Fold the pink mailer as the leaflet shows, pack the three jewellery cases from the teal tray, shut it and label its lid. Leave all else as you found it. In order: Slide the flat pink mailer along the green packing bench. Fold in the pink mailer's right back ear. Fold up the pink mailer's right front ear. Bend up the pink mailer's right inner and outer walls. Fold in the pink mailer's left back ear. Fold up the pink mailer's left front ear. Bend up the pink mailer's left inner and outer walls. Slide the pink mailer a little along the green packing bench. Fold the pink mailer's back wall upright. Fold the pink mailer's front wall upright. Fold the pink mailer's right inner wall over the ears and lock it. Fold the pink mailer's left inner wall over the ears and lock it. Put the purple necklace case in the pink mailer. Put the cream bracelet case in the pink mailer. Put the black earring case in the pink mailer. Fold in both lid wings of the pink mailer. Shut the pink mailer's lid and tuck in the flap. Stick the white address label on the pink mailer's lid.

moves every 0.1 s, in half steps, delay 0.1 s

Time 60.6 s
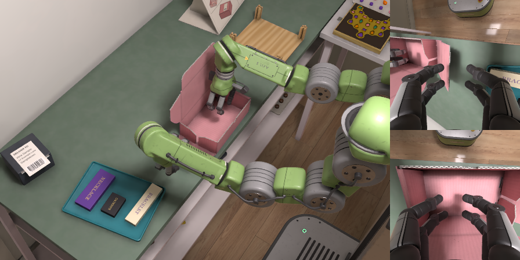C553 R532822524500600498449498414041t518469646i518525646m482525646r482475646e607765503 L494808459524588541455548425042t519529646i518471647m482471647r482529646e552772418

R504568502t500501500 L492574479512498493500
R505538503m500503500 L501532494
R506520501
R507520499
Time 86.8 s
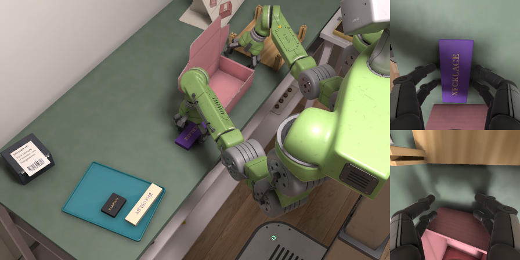C553 R553828588464593507578535448076t519454646i518546646m482546646r482454647e607775513 L509834507500600500418500557073t519544647i518455646m482457647r482543647e544775438

L502502496
hold
hold
Lt500495500i500505500m500505500r500495500
L501498498
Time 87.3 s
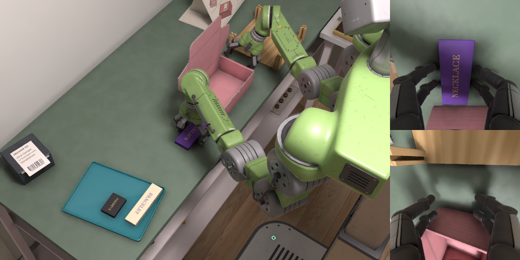C553 R553828588464593507578535448076t519454646i518546646m482546646r482454647e607775513 L509834507500600500418500557071t519543647i518456646m482457647r482543647e544775438

Lt500495500i500505500r500495500
Lt500495500i500505500m500505500r500495500
Lt500495500i500505500m500505500r500495500
Lt500495500i500505500m500505500r500495500
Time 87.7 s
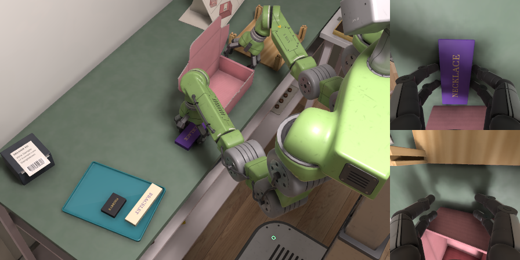C553 R553828588464593507578535448076t519454646i518546646m482546646r482454647e607775513 L509834507500600500418500557058t519537647i518462646m482463647r482537647e544775438

Lt500495500i500505500m500505500r500495500
L499496497t500499500i500501500m500502500r500498500
L499488497t500493499i500511499m500512498r500489498
L501474498t500486497i500521496m500522495r500479495
L501456498t500481495i500527493m500527492r500473492
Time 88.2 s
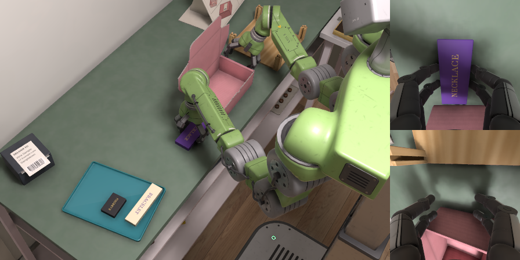C553 R553828588464593507578535448076t519454646i518546646m482546646r482454647e607775513 L509833507500600500418500557055t519535647i518464647m482465647r482535647e544775438

L498442499i500525493r500474493
L492436503m500525493
L486436506
L479440512
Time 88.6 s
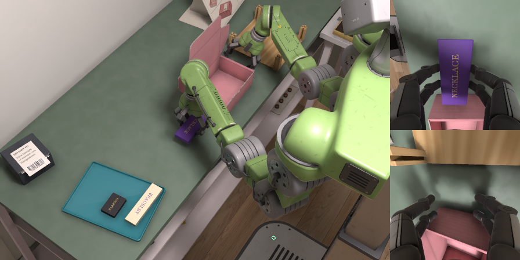C553 R553828588464593507578535448076t519454646i518546646m482546646r482454647e607775513 L508821508500600500418500557051t519533646i518466646m482467646r482534646e543769440

L473448516
L481468511500502500500
L495488502
hold
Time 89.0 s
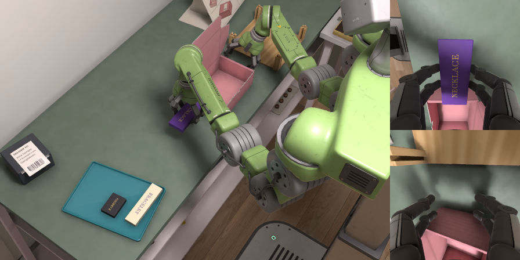C553 R553828588464593507578535448076t519454646i518546646m482546646r482454647e607775513 L504812510500600500418500557051t519533646i518466646m482467646r482534646e540764443

hold
hold
hold
R494500488500498500500
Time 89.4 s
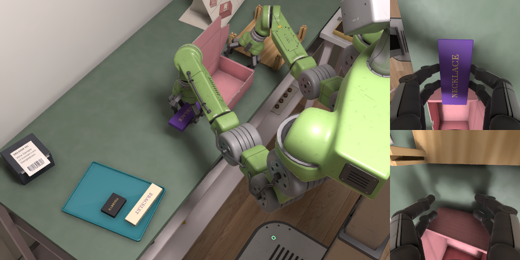C553 R553828588464593507578535448076t519454646i518546646m482546646r482454647e607775513 L504812510500600500418500557051t519533646i518466646m482467646r482534646e540764443

R491500478
R485498471
R481498466
R474498457
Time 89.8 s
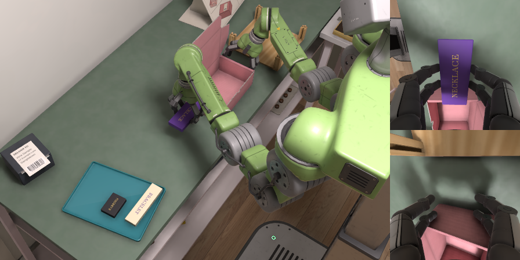C553 R550828584464593507579535449076t519454646i518546646m482546646r482454647e606776509 L504812510500600500418500557051t519533646i518466646m482467646r482534646e540764443

R466498446
R459498438500502500500
R456498435
R455498432
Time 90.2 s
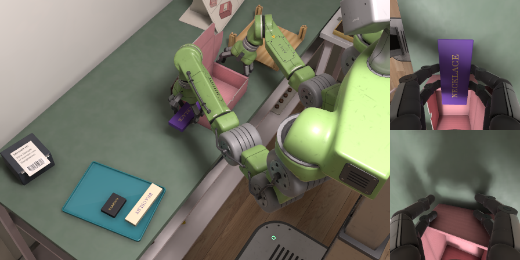C553 R543828572464593508578535448076t519454646i518546646m482546646r482454647e606778501 L504812510500600500418500557051t519533646i518466646m482467646r482534646e540764443

R455498432
R455498432498502499500 L501498498
R454498434
R454498434500502500500
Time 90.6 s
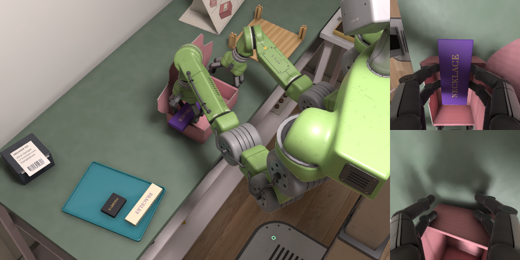C553 R533828558465593508578534447076t519454646i518546646m482546646r482454647e605780495 L504812510500600500418500557051t519533646i518466646m482467646r482534646e540764443

R456500435
R464500445
R472498456499500502500
R480498468
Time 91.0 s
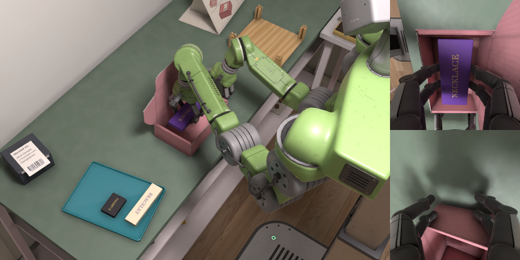C553 R524828546465593508578534447076t519454646i518546646m482546646r482454647e605781491 L504812510500600500418500557051t519533646i518466646m482467646r482534646e540764443

R490494480498502499500
R514478507498502490500
R540460532498502481500
R550444539498502477500
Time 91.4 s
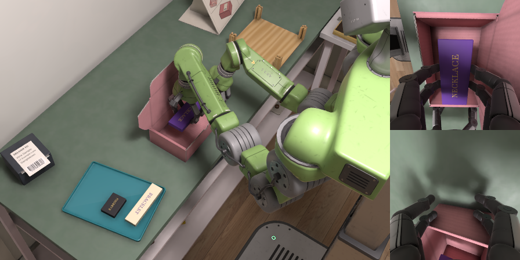C553 R525826545469595508578530446076t519454646i518546646m482546646r482454647e603778493 L504812510500600500418500557051t519533646i518466646m482467646r482534646e540764443

R550434535497502479500
R548428530498502481500
R545424526500502482500
R543422521500502482500
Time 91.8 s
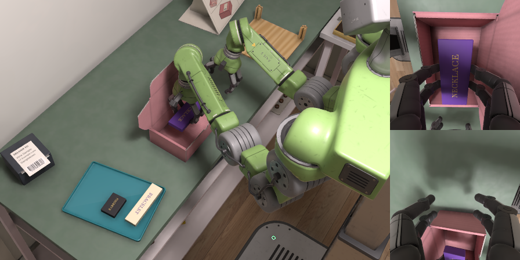C553 R534814552481598506581519444076t519454646i518546646m482546646r482454647e601772497 L504812510500600500418500557051t519533646i518466646m482467646r482534646e540764443

R539426516498502486500
R524452509498500490500
R510480503
hold
